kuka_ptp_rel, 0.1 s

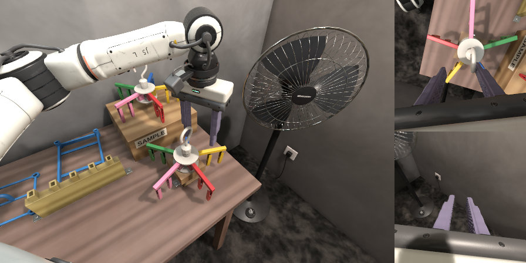R joints 103 112 -101 114 -102 43 10, 450 -564 215, 76 -7 -65, -9 -100 0, 28. L joints 88 30 -77 93 -91 102 -126, 482 126 196, 0 0 -100, 16 99 0, 65. Torso joints 374. Base. Head 18 44. Camera 149 25 547, 68 22 -69, 31 -95 0

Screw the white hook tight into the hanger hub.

R: PTP_REL {A1 0.00, A2 -0.06, A3 0.00, A4 -0.04, A5 0.00, A6 0.02, A7 0.02}
L: PTP_REL {A1 0.06, A2 0.79, A3 -0.10, A4 3.41, A5 0.37, A6 -0.33, A7 5.41}
L: GRIP(64.1)
